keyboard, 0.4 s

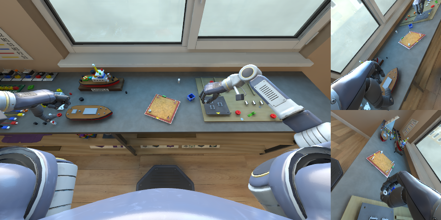R 232 526 395, -3 100 0, -97 -3 26, 5, tips 15 37 124, 24 57 125, 6 57 126, -10 43 56, -22 42 51. L -419 398 242, 1 100 0, -48 0 -88, 21, tips 17 -22 107, 17 -72 108, 6 -43 74, -10 -40 66, -21 -39 60. Base. Head 0 57. Camera 630, 0 84 54, 100 0 0

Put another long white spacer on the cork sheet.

R> a90 w29 e7 x5
